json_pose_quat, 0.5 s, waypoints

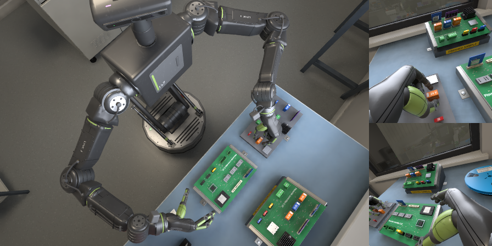R 498 -282 104, -2 85 -53, 100 3 1, 96, tips 15 -12 123, 21 106 124, 4 106 125, -13 107 122, -28 104 102. L 532 68 37, 3 -42 -91, -100 -6 0, 13, tips 15 -27 124, 15 -67 125, 6 -44 74, -10 -40 66, -21 -39 59. Base. Camera 433 -226 842, -23 17 -96, 74 67 -6
{"right": {"position": [0.498, -0.282, 0.104], "rotation": [0.347, -0.609, -0.626, -0.342], "gripper": 0.096, "thumb": [0.015, -0.012, 0.123], "index": [0.021, 0.106, 0.124], "middle": [0.004, 0.106, 0.125], "ring": [-0.013, 0.107, 0.122], "little": [-0.028, 0.104, 0.102]}, "left": {"position": [0.532, 0.068, 0.037], "rotation": [0.145, 0.712, -0.669, 0.158], "gripper": 0.013, "thumb": [0.015, -0.027, 0.124], "index": [0.015, -0.067, 0.125], "middle": [0.006, -0.044, 0.074], "ring": [-0.010, -0.040, 0.066], "little": [-0.021, -0.039, 0.059]}, "base": [0.000, 0.000, 0.000]}

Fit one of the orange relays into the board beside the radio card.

{"left": {"position": [0.532, 0.068, 0.035], "rotation": [0.145, 0.712, -0.668, 0.159], "gripper": 0.006, "thumb": [0.015, -0.031, 0.124], "index": [0.015, -0.062, 0.125], "little": [-0.021, -0.039, 0.058]}}
